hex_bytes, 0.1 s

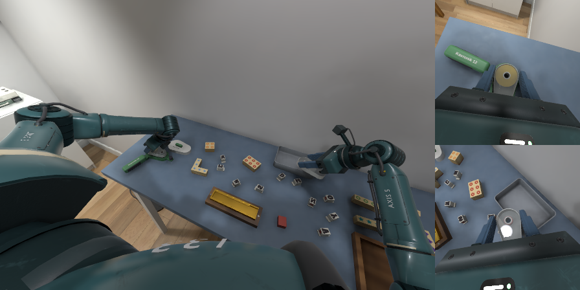R 325 449 385, -40 74 54, 80 0 60, 51. L -295 506 518, -60 75 27, 42 1 91, 51. Base. Camera 1399, 0 69 72, 100 0 0

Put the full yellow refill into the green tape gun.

800800800800800800A0E7EB80081D800800800A09800800800
